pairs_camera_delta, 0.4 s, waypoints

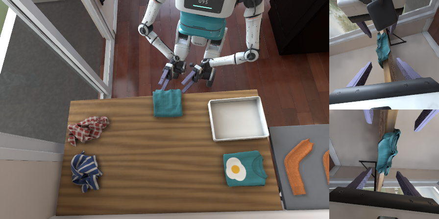R -22 -152 1225, -39 84 -39, -7 -44 -89, 92. L 131 -152 1213, -66 69 -29, 7 44 89, 92. Base. Camera 1899, -7 -30 -95

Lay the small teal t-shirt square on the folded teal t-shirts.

R: position x=-20 y=+46 z=-21 rotation rx=+0.1 ry=+0.0 rz=-0.1 | L: position x=-36 y=+39 z=-17 rotation rx=+0.2 ry=+0.1 rz=+0.0 | base forward=+0 left=+0 turn_left=+0.0
